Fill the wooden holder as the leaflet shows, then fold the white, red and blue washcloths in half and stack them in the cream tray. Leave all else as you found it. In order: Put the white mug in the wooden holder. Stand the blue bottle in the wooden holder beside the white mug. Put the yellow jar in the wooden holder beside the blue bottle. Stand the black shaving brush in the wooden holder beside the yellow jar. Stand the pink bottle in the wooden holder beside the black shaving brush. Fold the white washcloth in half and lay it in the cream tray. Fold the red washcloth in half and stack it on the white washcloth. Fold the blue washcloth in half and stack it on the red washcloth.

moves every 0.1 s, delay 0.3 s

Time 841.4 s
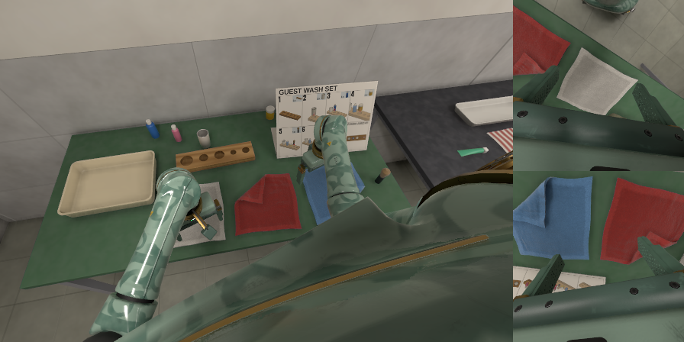C556 R550668357500600501413501451110e550612284 L460659306499600499413499451110e445609236 E471556

hold
R500496500 L500496500
R500490500 L500490500e498499501
R500479500 L500481499e495499503
R500466500 L499472499e497498504
R501458500 L499470499e498497506
R501456500 L501473500e500497506
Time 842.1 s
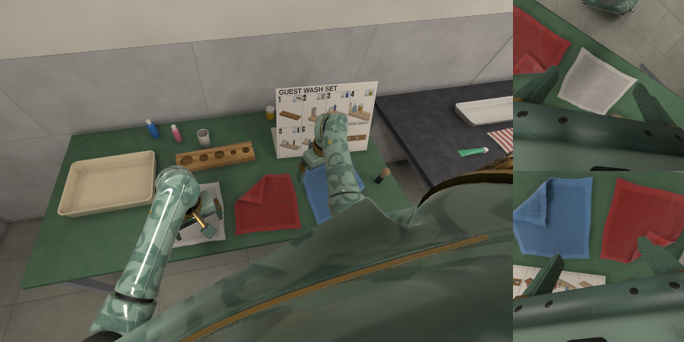C556 R550666357500600501413501451110e551612284 L461656306499600500413499451110e445608236 E471556

R500463500 L501482500
R499473500 L500491500
R500485500
L500499500
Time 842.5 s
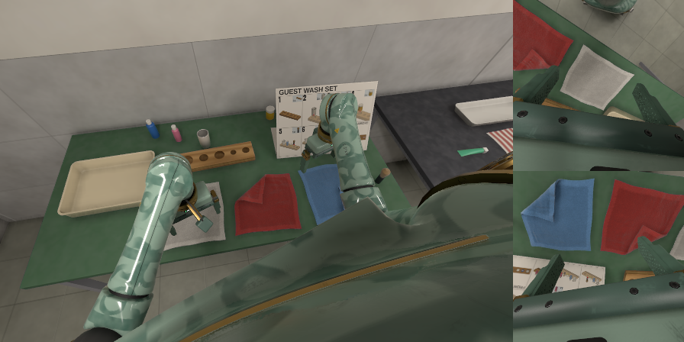C556 R550649357501600501413501451110e558611286 L461645306499600500413500451110e444608238 E471556

hold
hold
hold
hold
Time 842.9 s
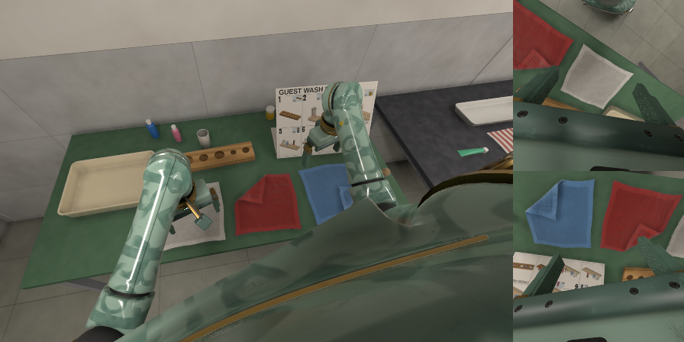C556 R550644357500600501413501451110e564610289 L460644306499600500413499451110e445607238 E471556

L498498502501502500500
L495494506502505501500e489497505
L492489510503509502500e482494510
L489486514504513503500e476491513
L485482516505516504500e470487515
L481479517504518505500e464482517
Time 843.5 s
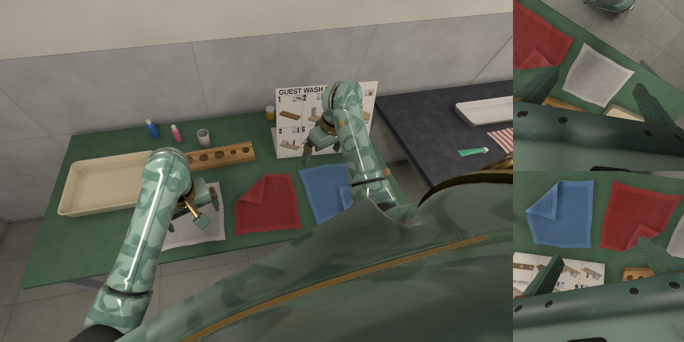C556 R550644357500600501413501451110e563610289 L460643307499600501411500454110e443607239 E471556

L477476517504521506500e459477519
L472474515502523507500e454471519
L467472512501523508500e451464518
L461469509499523508500e450457516
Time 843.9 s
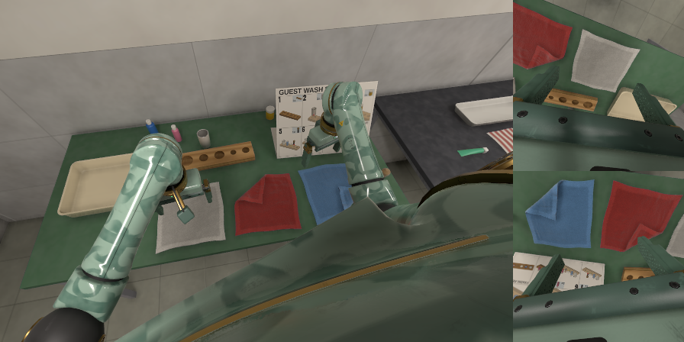C556 R550644357500600501413501451110e563610289 L454635314494600508403496474110e431602245 E471556

L456467505497522509500e450451512
L451465500494520509500e451445508
L447464495493518509500e453440502
R500499499 L444461489491515507500e456436495
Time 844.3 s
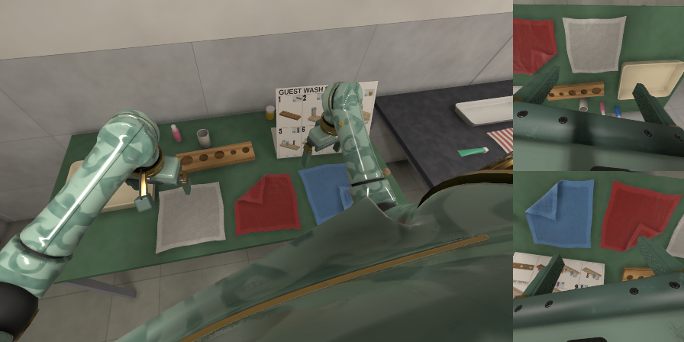C556 R550644357500600501413501451110e563610289 L440624319486598513401485507110e411587253 E471556

L443458483491512505500e460435487
L444456478491509503500e466436482
L448456474491507501500e470439474
L453457471492504498500e476443471
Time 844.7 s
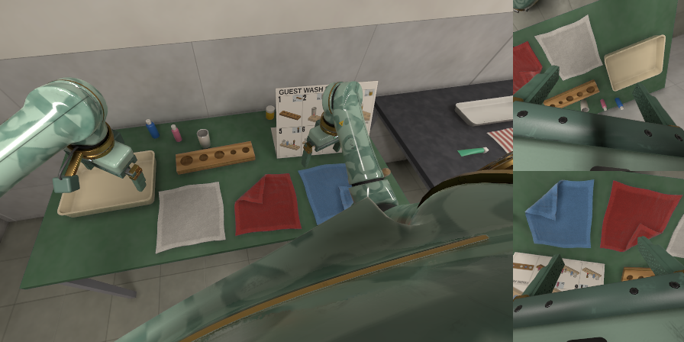C556 R550644357500600501413501451110e564610289 L419608318477597509409476535110e392563253 E471556

Re501499500 L460458469494502496500e481448466
L466460469496501494500e485454463
L473464469497500493500e489463463
R500499500 L480467471499500492500e493468466
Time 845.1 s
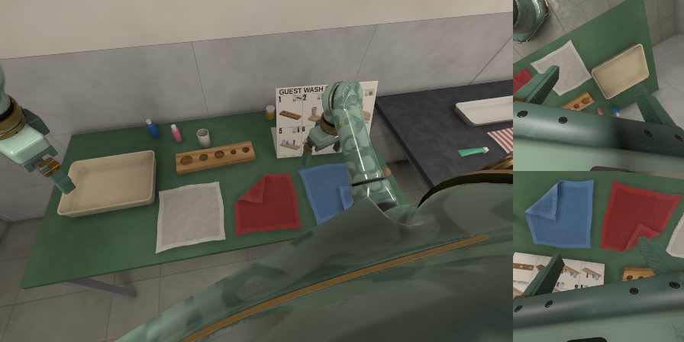C556 R550644357500600501413501451110e564610289 L398591308476597500414479547110e379538243 E471557

L486472475500499491500e495476468
L490477479501499491500e497482472
L493481482501500493500e498487476
L495485486502500494500e499490481
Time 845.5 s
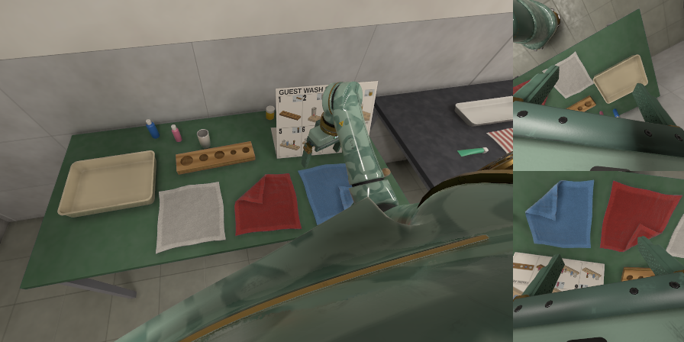C556 R550644357500600501413501451110e564610289 L386575295486599497413490549110e374522228 E471556

L497490491501500496500e500492486
L499494495501500497500
L500497498
hold
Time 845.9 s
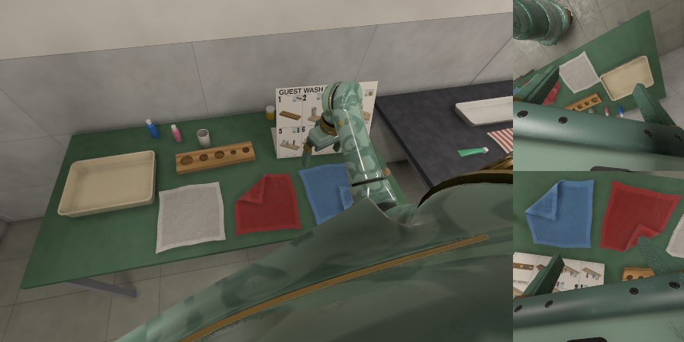C556 R550644357500600501413501451110e564610289 L383567287497600499412498548110e372516217 E471556

hold
hold
R498499501501499499500
R495499503502497498500
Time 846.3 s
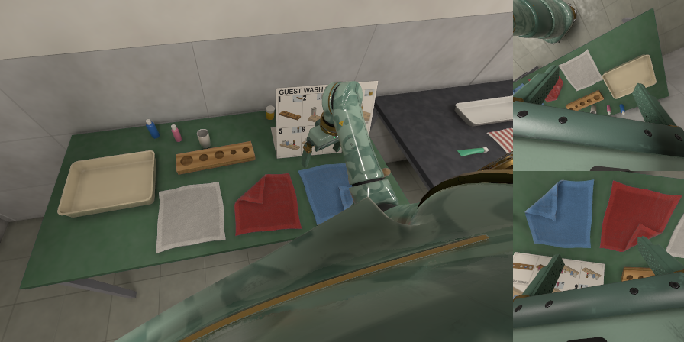C556 R550644357500600501413501451110e564610289 L382565286500600500412500548110e372515215 E471556

R490498506503495497500
R485496509505493495500
R480493513507491493500
R475490516509488492500
R468486519511486491500
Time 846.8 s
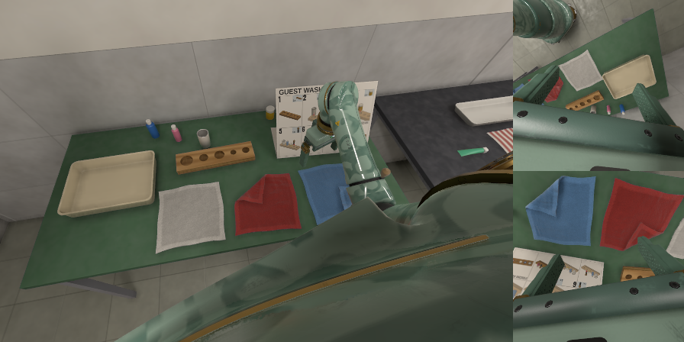C556 R548643359503600503415504448110e562610289 L382565286500600500412500548110e372515215 E471556

R462480521514484489500
R455472524517482487500
R448462526520480487500
R440451526523479486500e464493508
